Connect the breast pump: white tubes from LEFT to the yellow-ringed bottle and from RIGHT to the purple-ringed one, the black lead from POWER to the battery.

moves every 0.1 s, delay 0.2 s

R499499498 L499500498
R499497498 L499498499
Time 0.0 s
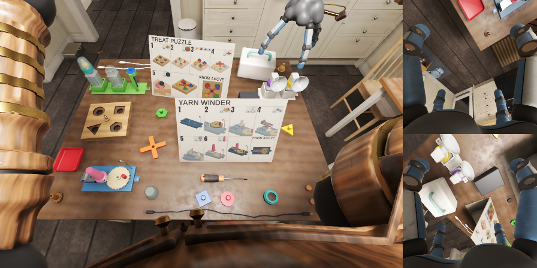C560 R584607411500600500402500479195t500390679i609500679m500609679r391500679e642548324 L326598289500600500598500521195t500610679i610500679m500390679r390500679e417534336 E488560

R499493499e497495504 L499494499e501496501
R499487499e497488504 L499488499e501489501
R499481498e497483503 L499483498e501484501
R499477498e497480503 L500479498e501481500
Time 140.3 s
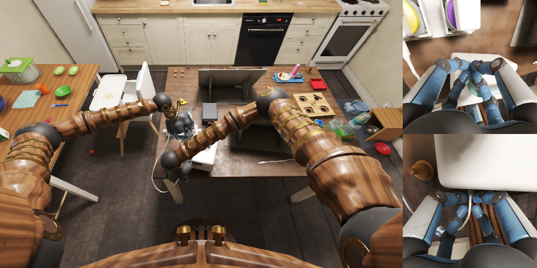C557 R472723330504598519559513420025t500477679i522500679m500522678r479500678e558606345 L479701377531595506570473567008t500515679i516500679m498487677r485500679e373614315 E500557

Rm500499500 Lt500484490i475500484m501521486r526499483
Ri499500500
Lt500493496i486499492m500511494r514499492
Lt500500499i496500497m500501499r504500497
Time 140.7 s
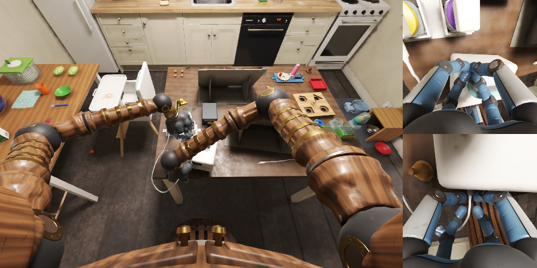C557 R472723329504598519559513420027t500477679i524500679m500523679r477500678e558606345 L479702378531595507569473566000t500510677i512501678m500491676r489501678e373615315 E500557

Lt500504502i502500501m501494503r498500501
Lt500501500i498500499m501498501r502500499
Lr503500498
hold
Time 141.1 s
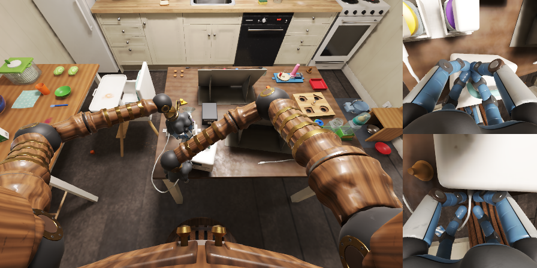C557 R472723329504598519559513421026t500477679i523500679m500523679r477500678e557606345 L479701377531595507569472566002t500513678i513501678m501491676r488501678e373615315 E500557

hold
hold
hold
Lt500498499
Li496499498
hold
Lr504499498
R501499499
hold
hold
hold
hold
hold
hold
hold
hold
Li496499498
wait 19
R501499497
R500498496
R500496496 L501498498
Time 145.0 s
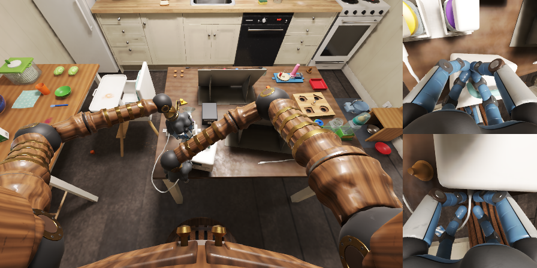C557 R472723329504598519559513420026t500477679i523500679m500523679r477500678e557606345 L479702377532595507569472566002t500513677i513501678m501491676r488501678e373615315 E500557

R500494496 L501496498
R500489495 L501490499t500498500m500499500
R501485494500501500500 L501486499
R505486494500502500500 L501489500
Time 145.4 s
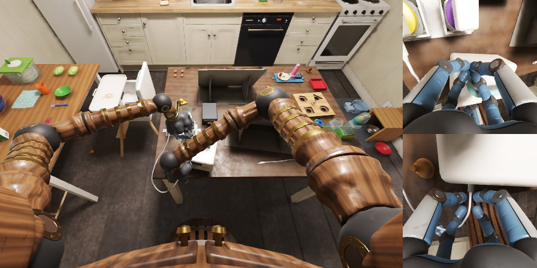C557 R472721328504598519559513420026t500477679i523500679m500523679r477500678e557606345 L479701377531595506569472566004t500513677i513501678m501489677r488500678e373615314 E500557

R511488496500504501500 L503494502500501501500
R519485497499508502500 L505496503500501502500
R526480497499511502500 L506497504500501503500
R532475498499513502500 L507496505500501503500
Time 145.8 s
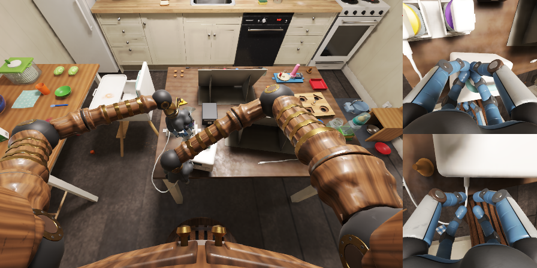C557 R475714326503598518555514418026t500477679i523500679m500523679r477500678e561604346 L480697378531595506570473566004t500512678i513500678m501488677r488500678e373612316 E500557

R537473498498515503500 L508496505500502504500
R539472500498517503500 L509496503500502504500
R540473502498517502500 L510496502500502504500
R540474503498516502500 L509497501500501504500
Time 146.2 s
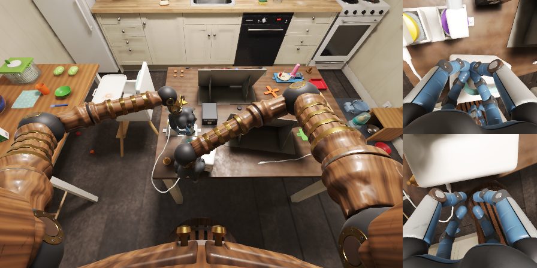C557 R489703325502599516535514408026t500477679i523500679m500523679r477500678e578600345 L482696380526596505573477564004t500512678i513500678m501488677r488500678e377610321 E500557

R540474503498516502500 L509498500500501504500
R540474504498517501500 L509498499500502504500
R539474503497517501500 L509498498500502504500
R539474503497516502500 L508498498500502504500
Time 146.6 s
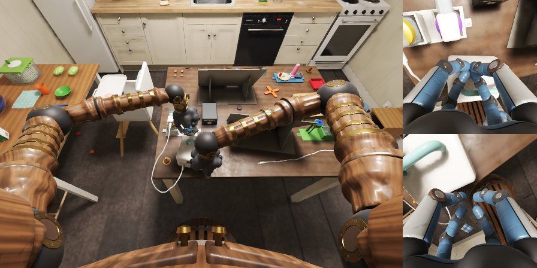C557 R506691327502599513510512401026t500477679i523500679m500523679r477500678e600595341 L486695381520598504576481563004t500512678i513500678m501488677r488500678e382607326 E500557

R539473503498516502500 L507498499500502504500
R539473503498517501500 L508499498500502504500
R539474503498517500500e539480475 L508500498500501504500
R538474504498516501500e538478472 L508501498500502503500
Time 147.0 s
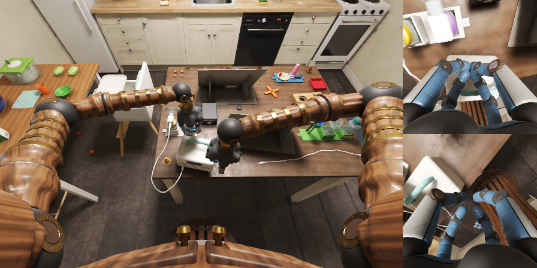C557 R523680329501600509485509402026t500477679i523500679m500523679r477500678e621589331 L489694381514599504579486560004t500512678i513500678m501488677r488500678e387605331 E500557

R538474504498516501500 L507501499500502503500
R538474503497516501500 L507501499500502504500
R538474503497516500500 L507501500500502504500
R538473503498517500500 L508501500500502504500
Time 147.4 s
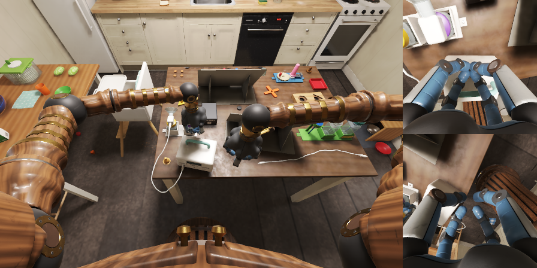C557 R540668331500600505460505409026t500477679i523500679m500523679r477500678e639580318 L492695381509600503581491558004t500512678i513500678m501488677r488500678e392604334 E500557

R537474503498516500500 L508501500500501504500
R534477503498514500500 L507501500500501503500
R528480503498512500500 L506501500500501502500
R519486502499509500500 L503501500500501502500
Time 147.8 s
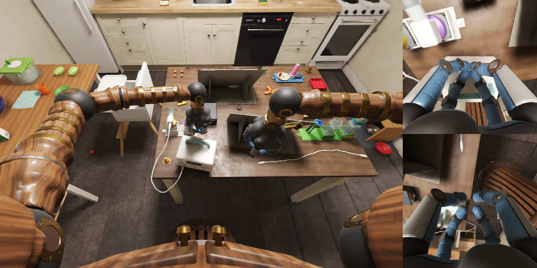C557 R557657333500600502439502421026t500477679i523500679m500523679r477500678e653571301 L496696381503600502583496556004t500512678i513500678m501488677r488500678e399602338 E500557

R510491501499506500500 L502500500
R504495500
R500498499 L499499499500500500500
hold
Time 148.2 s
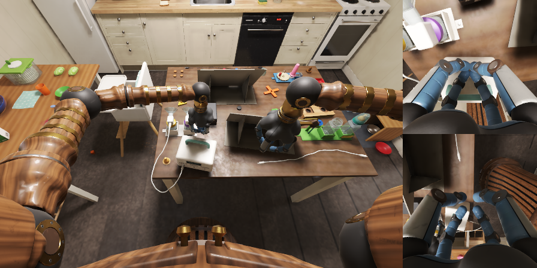C557 R565651334499600500429500429026t500477679i523500679m500523679r477500678e659567291 L497696382501600502583498555004t500512678i513500678m501488677r488500678e403601340 E500557

hold
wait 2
R498499499 L498500499
R497499499 L497500499
hold
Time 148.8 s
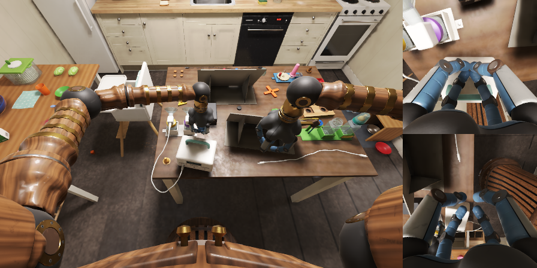C557 R565651334500600500430500429026t500477679i523500679m500523679r477500678e659566291 L497696382501600502583498555004t500512678i513500678m501488677r488500678e403601340 E500557

R498499498
L499499499
hold
L499502499
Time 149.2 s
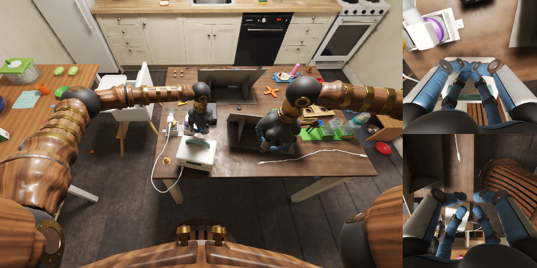C557 R565651334500600500430500429026t500477679i523500679m500523679r477500678e659566291 L497697382501600502583498555004t500512678i513500678m501488677r488500678e403601340 E500557

L499508500
L499515500
L499520501
L499520500500500500500
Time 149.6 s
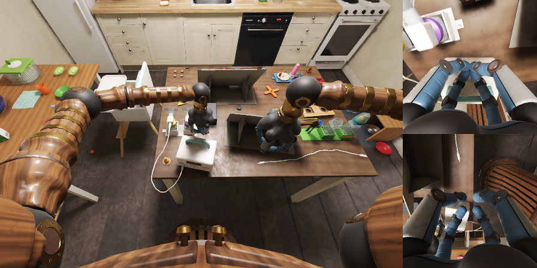C557 R565651334500600500430500429026t500477679i523500679m500523679r477500678e659566291 L497698382501600502583498555004t500512678i513500678m501488677r488500678e403602340 E500557

L499516498
L499510494
L497505490500500500500
L496505486t500499499
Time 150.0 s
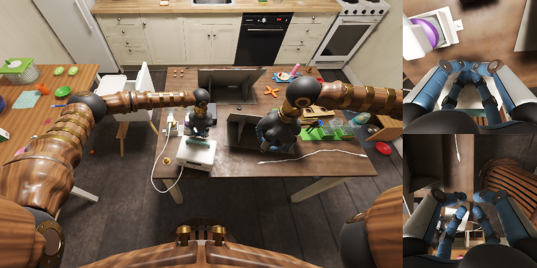C557 R565651334500600500430500429026t500477679i523500679m500523679r477500678e659566291 L497707382500600501583499555004t500512678i513500678m501488677r488500678e406606339 E500557

L496504483e497508496
L496504479499501501500t500498498r501496499
L496504477r500495500
L496503480m496496502r499493500
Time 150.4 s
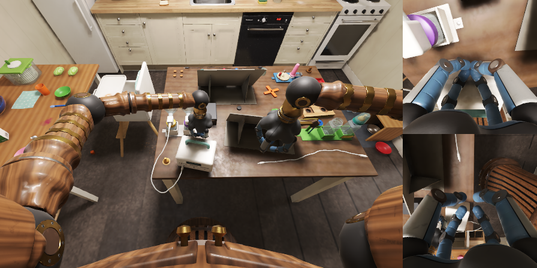C558 R565651333500600500430500429026t500477679i523500679m500523679r477500678e659566290 L496707380501600501583499556003t500515679i514503679m504492675r491504677e404607337 E500557

L497501485499501500500t500496498i496497498m496495503
L498493490r498492500
L499480493t500496498m496495503r498492500
L499474496t500497498
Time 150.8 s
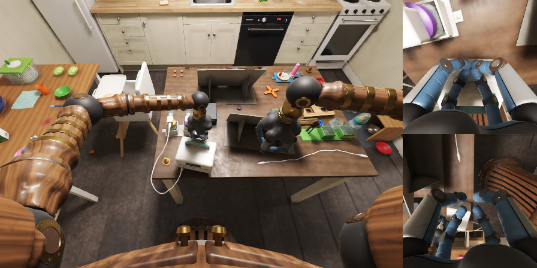C558 R565651333500600500430500429026t500477679i523500679m500523679r477500678e659566290 L495706377500600500583500556004t500517679i514504679m504494674r491506677e402607337 E500557

L499477499m498499500
L500486501t500496497i492499495m499506496r507498496
L500494501t500487492i480500487m499519487r519498487
Lt500485491i477500484m499522485r523498484
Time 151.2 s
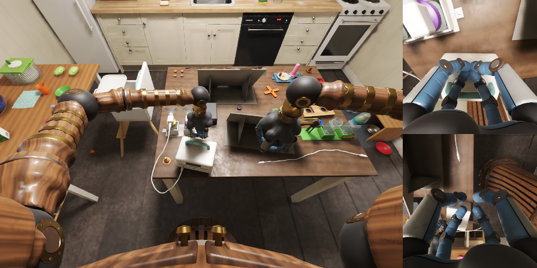C557 R565651334500600500430500429026t500477679i523500679m500523679r477500678e659566292 L496697376500600500583500555007t500514677i512501678m501487677r488499677e401602339 E500557

Lt500492496i486500492m499513492r513498492
Lt500500499i496500498m499504498r503499498
Lt500503501i501499501m499498501r498499501
Lm500499500
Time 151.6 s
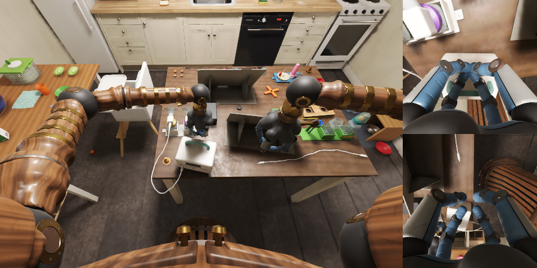C557 R565651334500600500430500429026t500477679i523500679m500523679r477500678e659566291 L496696376500600500584500555002t500511676i510501676m501489676r491499676e401601339 E500557

L498498498500499500500t500502501i501499500m500499500r498499500
L496495498500497500500t500506501i505499501m500495501r494499501
L492491499500494500500t500511502i512499502m500489502r487499502
L488485498500491500500t500511501i514500501m500487502r485500502
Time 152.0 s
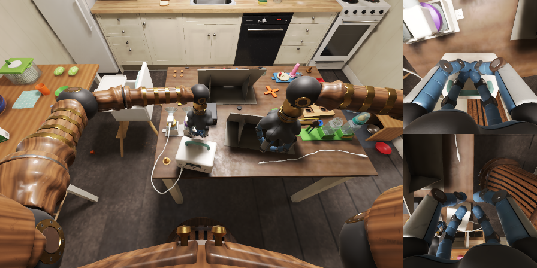C557 R565651334500600500430500429026t500477679i523500679m500523679r477500678e659566291 L496695376500600500583500555008t500514677i512500678m501486677r488499677e401601339 E500557

L484480495500488500500r490501501
L480478492500484500500i505500500
L477478490500483500500m499499500
L477479488500483500500e478500489
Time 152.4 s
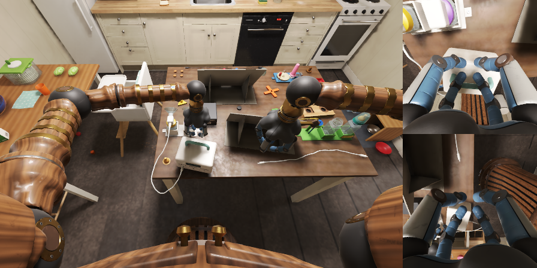C557 R565651334500600500430500429026t500477679i523500679m500523679r477500678e659566291 L491689375500600500575500566032t500526679i525500678m501474679r474499679e395599338 E500557

L477481485500482500500t500499500r501500500
L476484482499482500500
L476485482499483501500
L476486482499483501500i499500500m500501500r501501500
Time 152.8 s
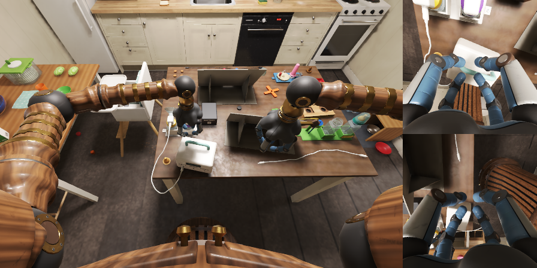C557 R565651334500600500430500429026t500477679i523500679m500523679r477500678e659566291 L482680371500600501554499584034t500527678i526500679m500473679r473499679e384599332 E500557

L476485482499483500500
L476485483499483500500
L477485484499482500500
L477485483499482501500
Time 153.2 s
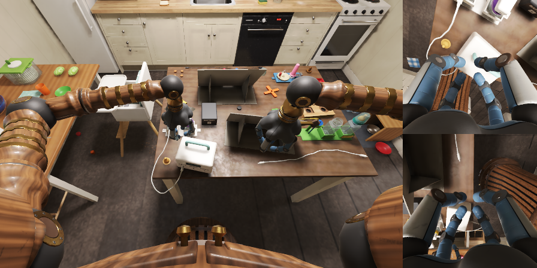C557 R565651334500600500430500429026t500477679i523500679m500523679r477500678e659566291 L471674363500600501530499595033t500526678i526500679m500474679r474500679e373598325 E500557

L476485483500483501500
L476486483500483500500e482503480
L477487483499483500500e483505480
L476487482499483501500
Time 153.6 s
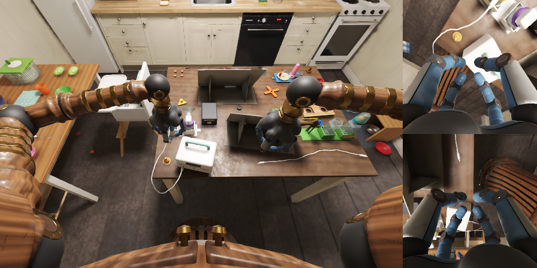C557 R565651334500600500430500429026t500477679i523500679m500523679r477500678e659566291 L461667356500600501503499600033t500526678i526500679m500474679r474500679e364598317 E500557

L476487482499483501500
L477488482499483500500
L477488483499482500500e482495479
L476488483500482501500e480480483
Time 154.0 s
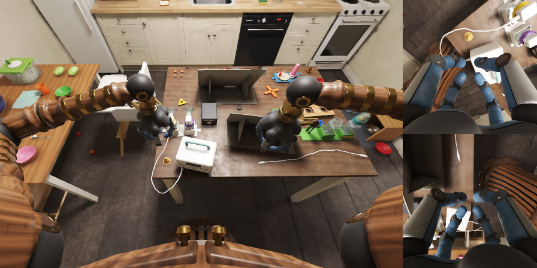C557 R565651334500600500430500429026t500477679i523500679m500523679r477500678e659566291 L451661349500600501476499597033t500526678i525500679m500474679r474500679e355599307 E500557

L476488483500483501500e480479482
L477488482499483500500
L478488483499483500500
L480490484499485500500
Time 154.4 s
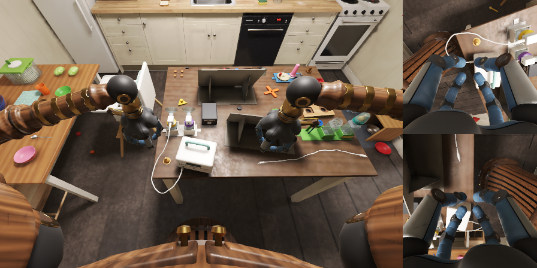C557 R565651334500600500430500429026t500477679i523500679m500523679r477500678e660567292 L440656341500600501450499587032t500526678i525500679m500474679r474500679e346594297 E500557

L484493487499489500500
L489495491500492500500e493493489
L494497494500495500500e495488496
hold
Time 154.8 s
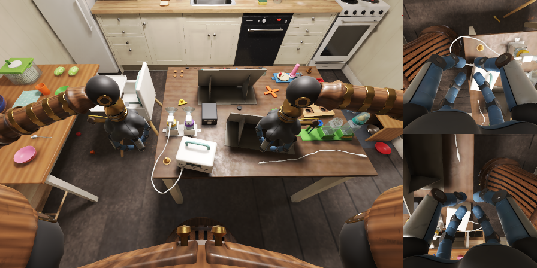C557 R565651334500600500430500429026t500477679i523500679m500523679r477500678e660567292 L432652335500600500432500573032t500526678i525500679m500474679r474500679e340593286 E500557

L500499499
hold
hold
L504502502t500496500i496500500m500504500r504500500
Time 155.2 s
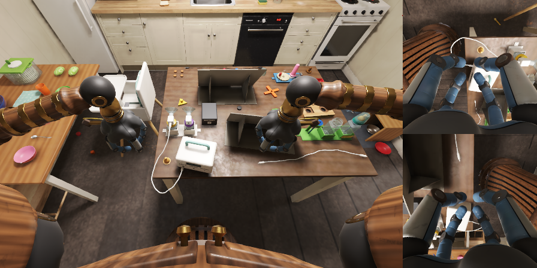C557 R565651334500600500430500429026t500477679i523500679m500523679r477500678e660566292 L430651334500600500429500570032t500526678i525500679m500474679r474500679e339590284 E500557

L510506506500501500500m500505500r505500500
L518511512500502500500t500496500i495500500m500505500r505500500
L526515517500503500500t500496500i495500500m500505500r505500500
L533518522501503501500t500496500i495500500m500505500r505500500
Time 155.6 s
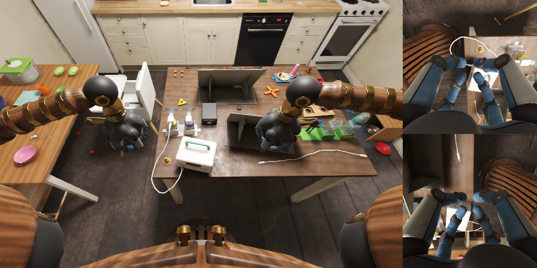C557 R565651334500600500430500429026t500477679i523500679m500523679r477500678e660566292 L432653335500600500429500571027t500523679i523500679m500477679r477500679e340591287 E500557

L537520526501503500500t500496500i495500500m500505500r505500500
L539521527501503500500t500496500i495500500m500506500r505500500
L538521526501504500500t500496501i495500500m500506500r506500500
L538521526501504500500t500496501i496500500
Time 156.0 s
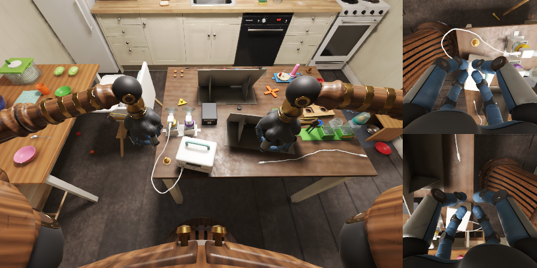C557 R565651334500600500430500429026t500477679i523500679m500523679r477500678e659566292 L446661345500600500432500574016t500518679i517500679m500482679r482500679e351595303 E500557

L538522526502504499500t500498499i496500498m500505498r504500498
L538523526502504499500t500491495i486500493m500513493r513500493
L537524525502503499500t500498500i499500500m500501500r501500500
L537525524501503499500
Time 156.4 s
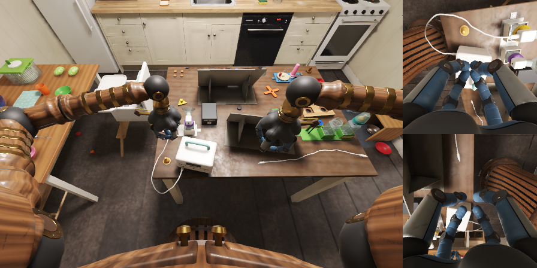C557 R565651334500600500430500429026t500477679i523500679m500523679r477500678e659566292 L463671358499600500437500578007t500514679i513500679m500488679r488500679e366600319 E500557

L537526524502504499500
L536526524502504500500
L535527522502503500500m500501499r501500499
L530525519502503499500
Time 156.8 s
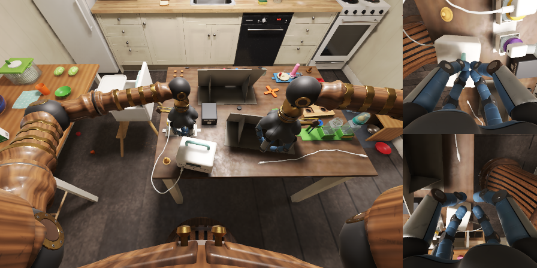C557 R565651334500600500430500429026t500477679i523500679m500523679r477500678e659566291 L480682369500600500441500581006t500513680i513500679m500487680r487500680e383604330 E500557

L523523515
L515520510501501499500t500499499
L508518505501501499500e514512499
L502517502
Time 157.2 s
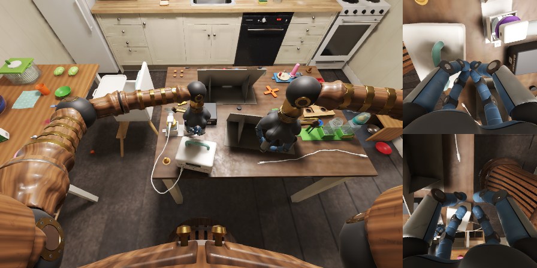C557 R565651334500600500430500429026t500477679i523500679m500523679r477500678e659566291 L493694378499600501445499583006t500513680i513500679m500487680r487500679e399608336 E500557

L499516500
L498515498
L499513498
L499511496
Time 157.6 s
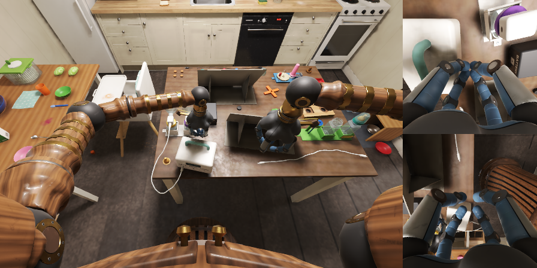C557 R565651334500600500430500429026t500477679i523500679m500523679r477500678e659566291 L496702380500600501446499584006t500513679i513500679m500487680r487500679e403613335 E500557

L498509492
L496507487
L495507483499500500500
L495507480i503496501m504497501
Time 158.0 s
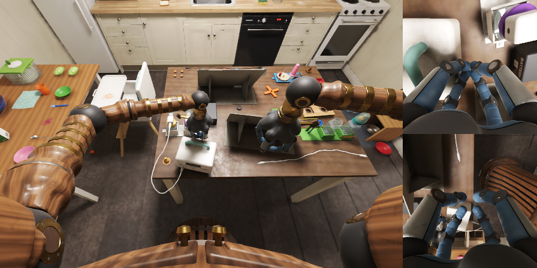C557 R565651334500600500430500429026t500477679i523500679m500523679r477500678e659567291 L496707379500600501446499584005t500514680i511502679m499489679r487501679e403615334 E500557

L495507478499500501500i505494502m506495502
L495507477t500496498i506493502m507493503
L496507479t500496498i508491502m508491504r503497498
L497507482t500496498i509490503m509490505
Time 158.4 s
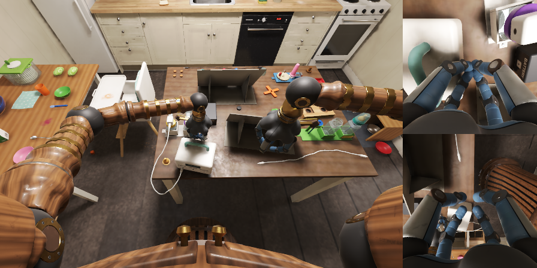C558 R565652333500600500430500429026t500477679i523500679m500523679r477500678e659566290 L494707375500600501445499584004t500517681i508506677m495494676r484504680e401615331 E500557

Li510489504m510488506
Li511488504m511486506
L498508487t500497498i512487505m512485507r503497499
Lt500501498i516486505m512480507r499497499
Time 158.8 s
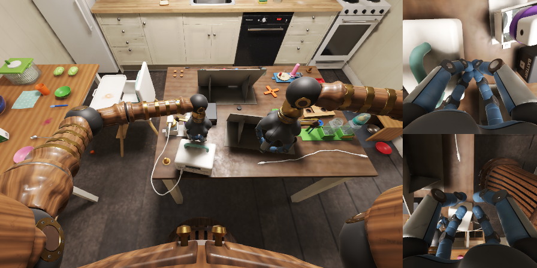C558 R565651333500600500430500429026t500477679i523500679m500523679r477500678e659566291 L494706374499600501446499584003t500517681i508506676m495495675r484504680e400615332 E500557

L499506489t500507498i524485505m513471507r494497499
L499503491t500511499i532484505m514463507r490498499
L499496493t500508500i534483506m513461508
L499488494i533486507m511462509r494499500
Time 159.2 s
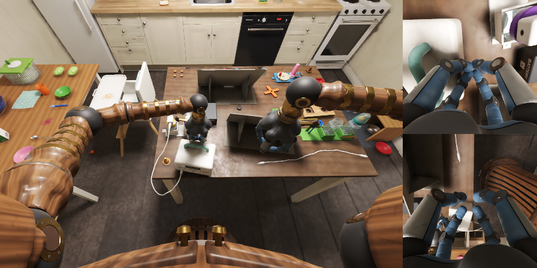C558 R565651333500600500430500429026t500477679i523500679m500523679r477500678e659566290 L494706374499600500445499584007t500520679i510504675m498493674r482502680e400615332 E500557

L494481493i527490507m509468508r498499500
L488474490499499500500t500499500m506475506
L480467488499498500500i507500503m505486503
L473468486500497500500i487509499m493514499
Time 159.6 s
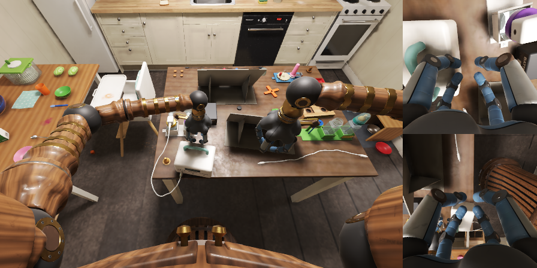C558 R565651333500600500430500429026t500477679i523500679m500523679r477500678e659566290 L493701374499600500446499584045t500528679i537490679m507463680r474501679e399613332 E500557

L468471483500497500500i482510498m491522497
L465472479499497500500i485507497m492520496
L463474475499497500500i492503498m496511497
L462476473499497500500
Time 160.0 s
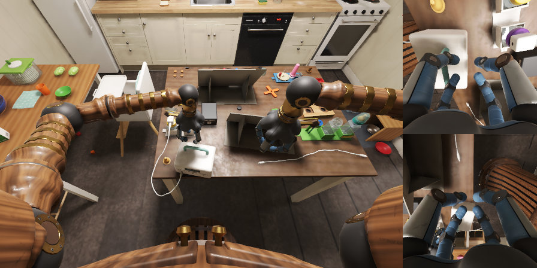C557 R565651334500600500430500429026t500477679i523500679m500523679r477500678e659567292 L483688369500600501442499582044t500527679i534496681m504463682r474500679e386608330 E500557

L463477473498496500500t500499500i498502500
L463477472498496500500
L462477473499497501500i499501500m500501500
L462478473499497501500e468491472
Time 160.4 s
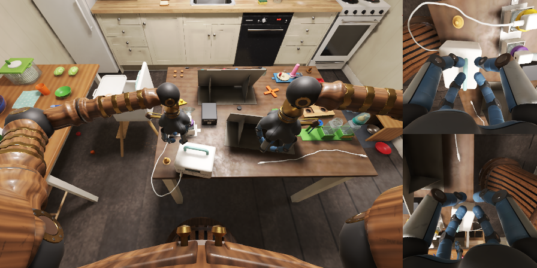C557 R565651334500600500430500429026t500477679i523500679m500523679r477500678e659567291 L468677357501600500438500579033t500526679i527499679m500473679r474500679e370604320 E500557

L462478473499497500500
L462477473499496500500
L462476473498496501500
L464477474498497501500
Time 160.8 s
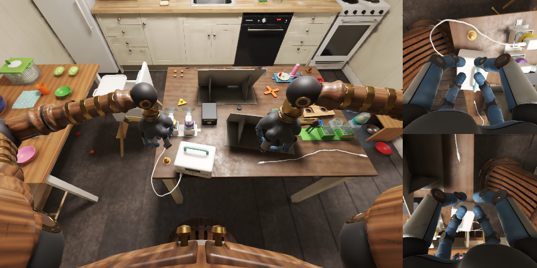C557 R565651334500600500430500429026t500477679i523500679m500523679r477500678e659566291 L452667346501600501434500575032t500526679i526500679m500474679r474500679e355599306 E500557

L468479477499497500500
L472482480499497500500
L479487485
L487492490
